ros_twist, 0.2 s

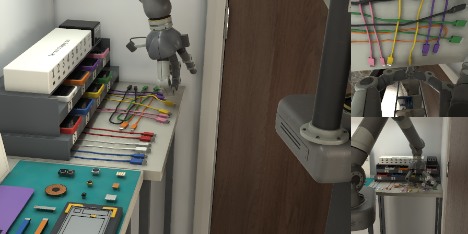R 433 360 896, -4 -21 -98, 92 -39 5, 15, tips 0 -20 158, 30 125 157, 0 18 160, -30 125 157. Base. Camera -944 607 1415, 90 -17 -39, -17 -99 4

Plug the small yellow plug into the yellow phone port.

twist: {linear: {x: 0.001, y: 0.002, z: -0.001}, angular: {x: 0.14, y: -0.07, z: 0.00}}
gripper: {position: 0.015}
thumb: {thumb_x: 0.000, thumb_y: 0.000, thumb_z: 0.000}
index: {index_x: 0.000, index_y: 0.000, index_z: 0.000}
middle: {middle_x: 0.000, middle_y: 0.000, middle_z: 0.000}
ring: {ring_x: 0.000, ring_y: 0.000, ring_z: 0.000}
cmd_vel: {linear: {x: 0.000, y: 0.000}, angular: {z: 0.00}}
